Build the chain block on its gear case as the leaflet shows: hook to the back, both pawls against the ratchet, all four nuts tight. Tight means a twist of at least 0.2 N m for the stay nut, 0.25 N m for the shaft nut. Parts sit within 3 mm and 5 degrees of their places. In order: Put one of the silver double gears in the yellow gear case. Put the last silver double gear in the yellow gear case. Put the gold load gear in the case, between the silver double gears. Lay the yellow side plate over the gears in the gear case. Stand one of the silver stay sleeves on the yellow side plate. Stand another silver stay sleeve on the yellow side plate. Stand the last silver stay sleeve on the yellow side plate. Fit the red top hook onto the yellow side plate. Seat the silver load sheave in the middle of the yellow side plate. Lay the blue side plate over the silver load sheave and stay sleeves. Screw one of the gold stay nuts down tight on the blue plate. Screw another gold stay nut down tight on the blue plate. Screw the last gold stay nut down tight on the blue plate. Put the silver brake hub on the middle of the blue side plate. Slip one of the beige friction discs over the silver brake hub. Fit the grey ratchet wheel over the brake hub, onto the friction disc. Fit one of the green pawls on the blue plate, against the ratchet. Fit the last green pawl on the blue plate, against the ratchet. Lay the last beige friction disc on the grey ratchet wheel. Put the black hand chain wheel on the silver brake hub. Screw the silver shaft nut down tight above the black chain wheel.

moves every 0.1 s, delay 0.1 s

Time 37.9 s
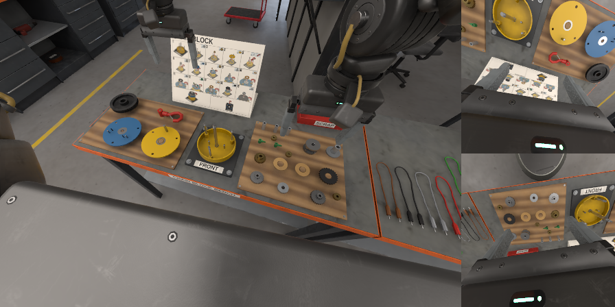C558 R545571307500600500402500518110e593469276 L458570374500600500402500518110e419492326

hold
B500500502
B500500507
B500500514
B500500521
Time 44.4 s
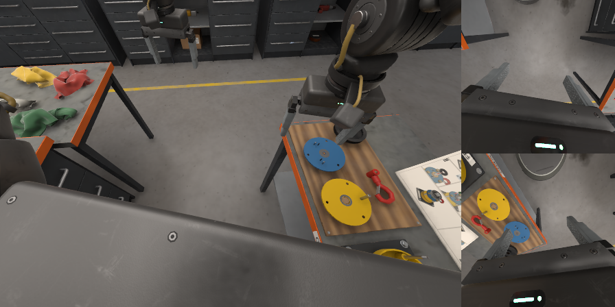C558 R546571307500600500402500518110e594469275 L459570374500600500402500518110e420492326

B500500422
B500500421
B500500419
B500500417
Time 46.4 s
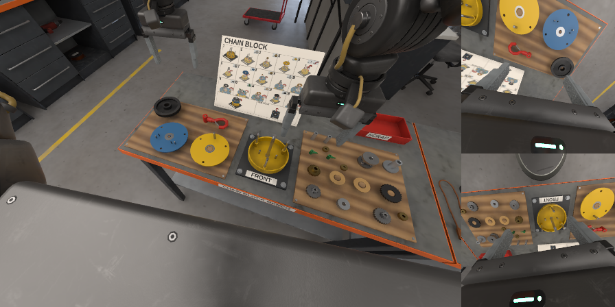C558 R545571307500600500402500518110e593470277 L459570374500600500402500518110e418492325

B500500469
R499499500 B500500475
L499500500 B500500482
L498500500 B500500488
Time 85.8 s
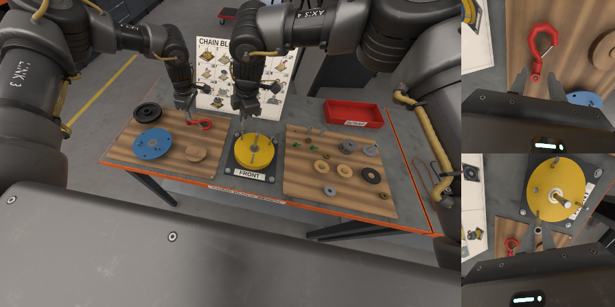C558 R512610351500600500531500405015e561521318 L457631379500600500476500403040e418531342

L501500501
R501500500
hold
R500500500
hold
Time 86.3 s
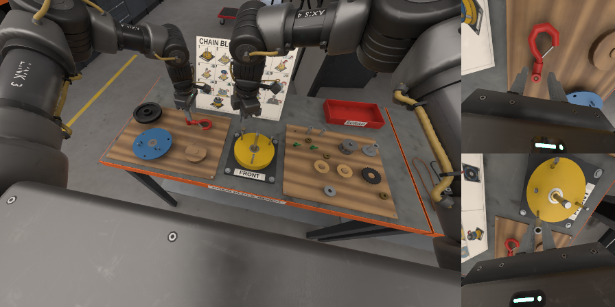C558 R512610351500600500531500405015e561521318 L457631379500600500476500403040e418532342

hold
R500504500
R499508500499500500500
R499511500
R500512500
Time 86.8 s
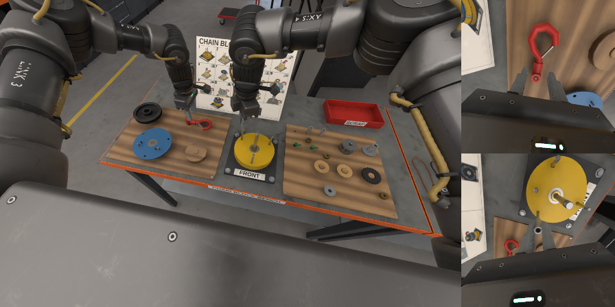C558 R512612351500600499531499405015e560523319 L457631379500600500476500403040e418532342

R500516500
R500521500
R500525500 L500500500
R500527500
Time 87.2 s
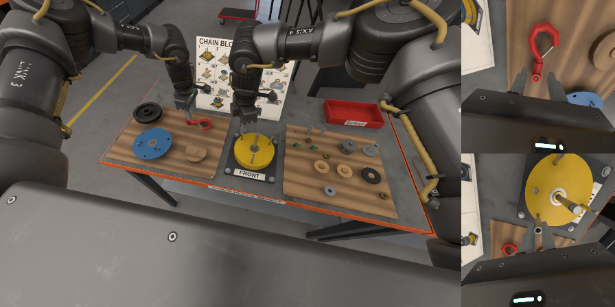C558 R512620351500600499531499405015e560529320 L457631379500600500476500403040e418532342

R500522500
R500516500
R500508500
hold
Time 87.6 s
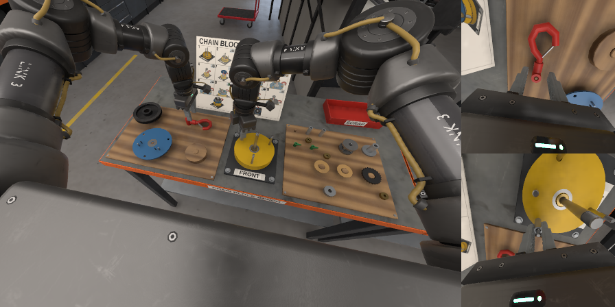C558 R512627351500600499531499405015e559533321 L457631379500600500476500403040e418532342

hold
R500501499500500500512
hold
hold
R500500500
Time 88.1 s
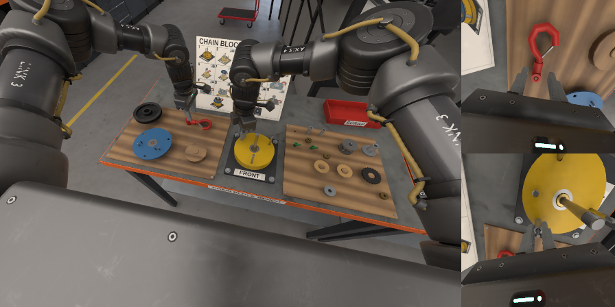C558 R512627351500600500531499405020e559534321 L457631379500600500476500403040e418532342

hold
hold
R501494500
R502484500
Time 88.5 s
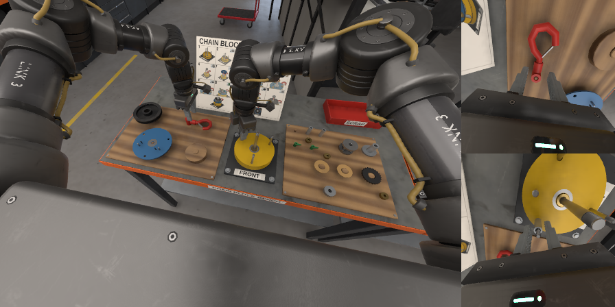C558 R512627351500600499531499405027e559533321 L457631379500600500476500403040e418532342

R509472502e509478497
R520465504e519471495
R534466507500500500503
R546476508
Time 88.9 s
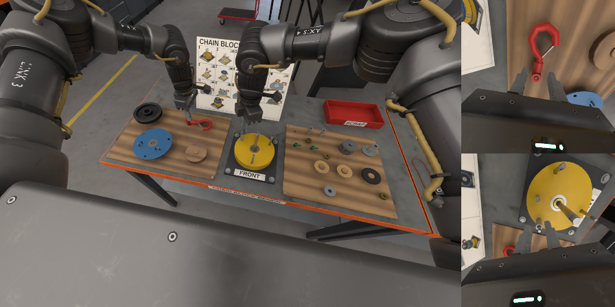C558 R519615353500600500531500405027e566524319 L458631379500600500476500403040e419532342

R554488510500500500504
R559498512
R558506512
R557510512
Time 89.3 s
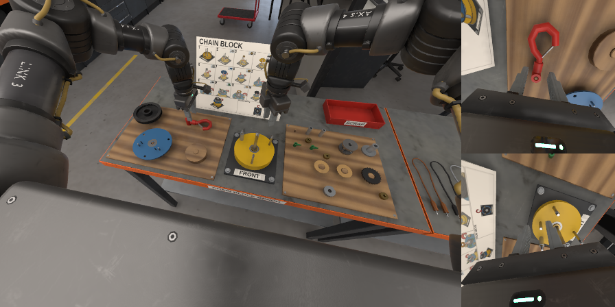C558 R538612357500600500531500405031e579521318 L457631379500600500476500403040e418532342

R556514511e532506494
R556517511e530507493
R555519511
R555520511
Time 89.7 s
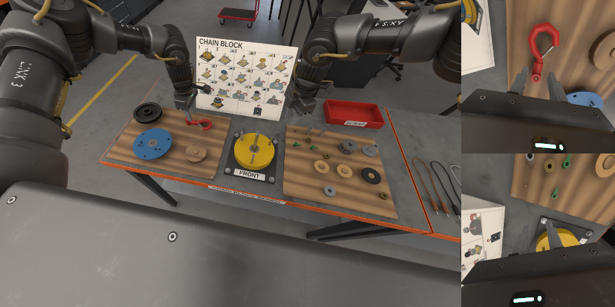C558 R561618362500600500531500405031e592524315 L457631379500600500476500403040e418532342

R552521511
R550521510
R542519508501500500500
R531514506e514517497
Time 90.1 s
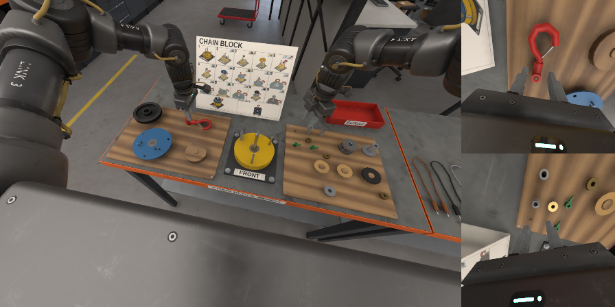C558 R583627366500600500531500405031e603531313 L457631379500600500476500403040e418532342

R519509504
hold
hold
hold
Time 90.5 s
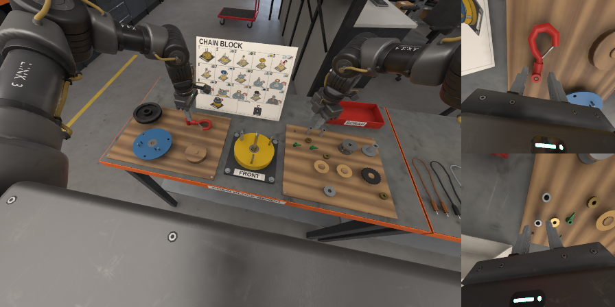C558 R588630367500600500531500405031e605535313 L457631379500600500476500403040e418532342

hold
hold
R500509500
R500517499
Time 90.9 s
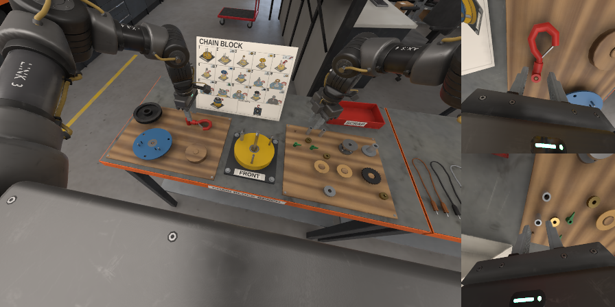C558 R587630368500600500531500405031e605535313 L457631379500600500476500403040e418532342

R500521499
R500518500
R500511500
hold
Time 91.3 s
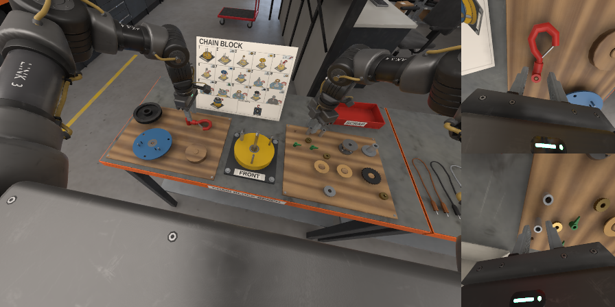C558 R588638367500600500531500405031e604540314 L457631379500600500476500403040e418532342

hold
R500499500500500500476
R500500500
hold
hold
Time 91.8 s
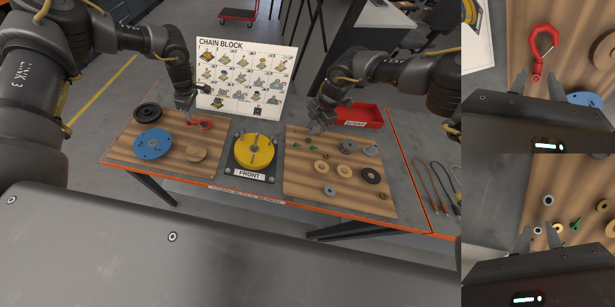C558 R588638367500600500531500405023e604540314 L457631379500600500476500403040e418532342

hold
hold
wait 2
R500490500
R499479500
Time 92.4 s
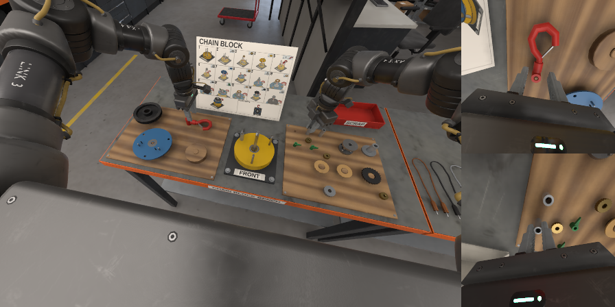C558 R588638367500600500531500405015e604540314 L457631379500600500476500403040e418532342

R498467499
R495462496
R484461492
R472464487
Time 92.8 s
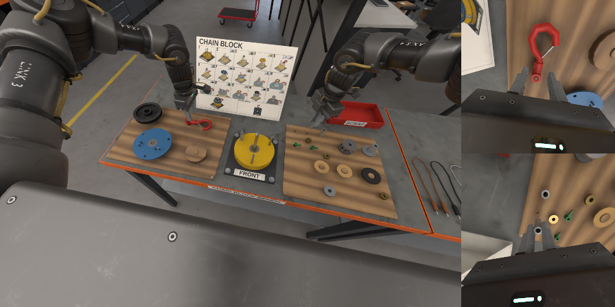C558 R586625367500600501531501405015e605533313 L457631379500600500476500403040e418532342

R461469482e494475497
R456474479e490478499
R452479478
R451483477
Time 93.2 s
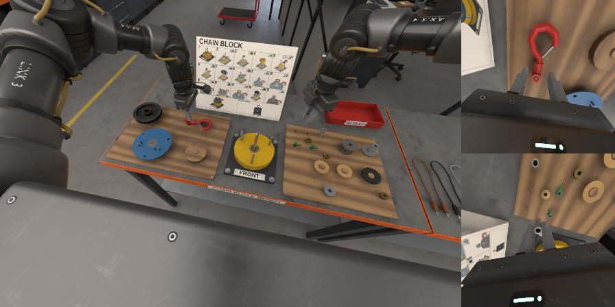C558 R571613359500600501531501405015e604523311 L457631379500600500476500403040e418532342

R450487477
R450490477e477490506
R453494478e473486505
R457498480e473489505
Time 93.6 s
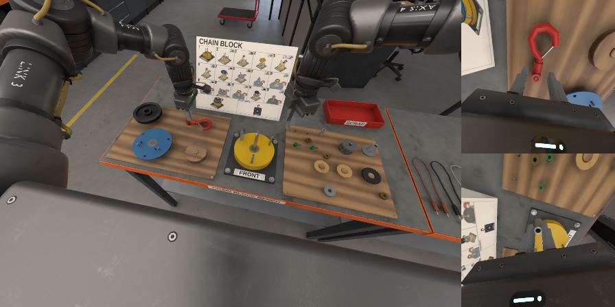C558 R551608350500600501531500405015e597519313 L457631379500600500476500403040e418532342

R468504485e480497505
R480508491
R492507496
hold
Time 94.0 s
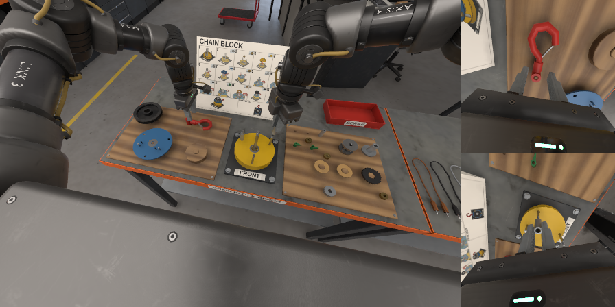C558 R540610345500600500531500405015e589517315 L457631379500600500476500403040e418532342

hold
hold
hold
R500503500
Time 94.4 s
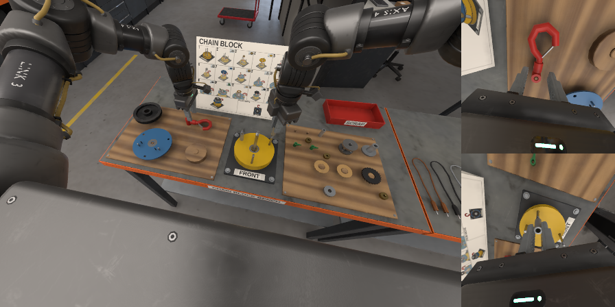C558 R540610345500600500531500405015e589517315 L457631379500600500476500403040e418532342

R500508501
R500511501
R500512500
R500516499
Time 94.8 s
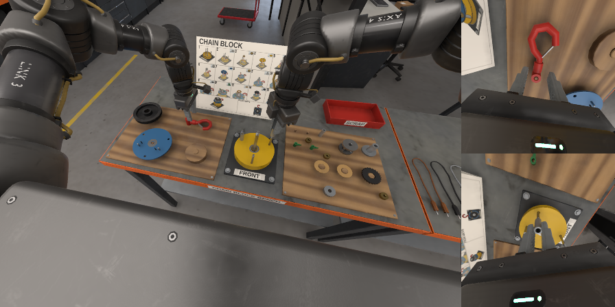C558 R540614345500600500531500405015e588520315 L457631379500600500476500403040e418532342

R500521499
R500525500501500500500
R500526500
R500522500
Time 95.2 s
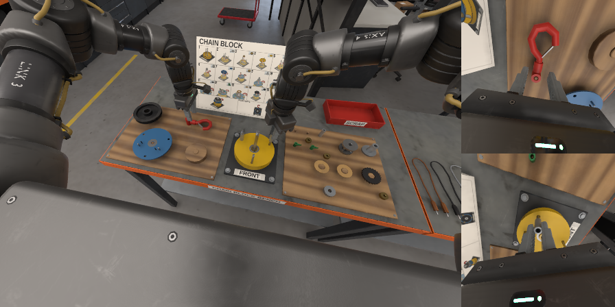C558 R540622345500600501531501405015e588525317 L457631379500600500476500403040e418532342

R500515500
R500508499
hold
R500500500
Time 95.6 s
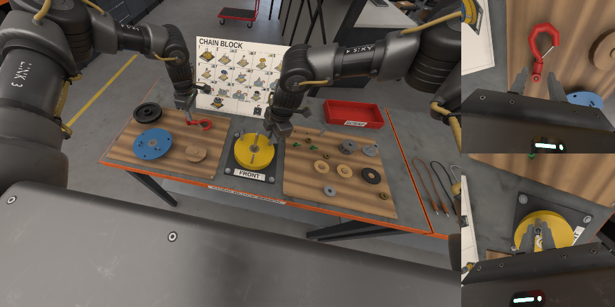C558 R540627345500600501531501405015e588530318 L457631379500600500476500403040e418532342

hold
hold
R500500500500500500512
hold
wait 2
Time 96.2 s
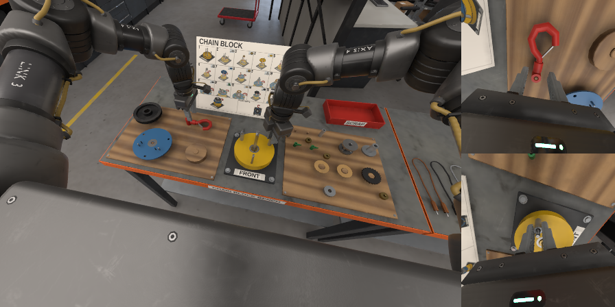C558 R540627345500600501531501405027e588530318 L457631379500600500476500403040e418532342

R501494500
R503485501
R511477503
R523475506
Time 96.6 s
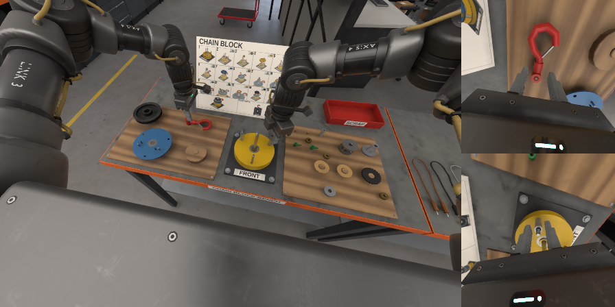C558 R540625345500600501531501405027e588528317 L457631379500600500476500403040e418532342

R536480510500500500503e522482489
R546489514499500500500
R552498516499500500504
R553504516
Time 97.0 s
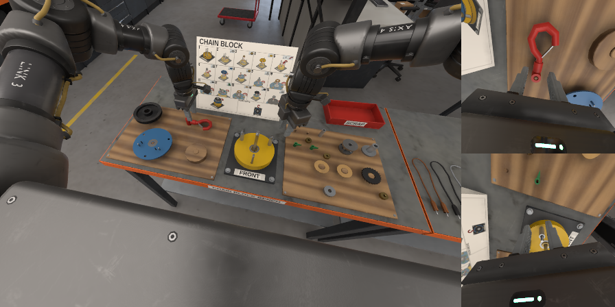C558 R553617349500600501531501405030e597522314 L457631379500600500476500403040e418532342

R553508516
R552511516
R552514515
R551516515
